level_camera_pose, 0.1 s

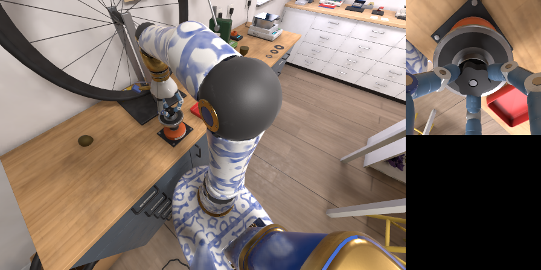R -136 402 400, -1 100 0, 32 0 95, 32, tips 0 -25 146, 22 12 146, -18 11 145. Base. Camera 554, 0 83 56, 100 0 0
R466600350499600500532500595032t500500500i500500500m500500500 B500500500

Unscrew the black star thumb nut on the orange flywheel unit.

R466600350500600499483500599017t500525487i470477478m531486480
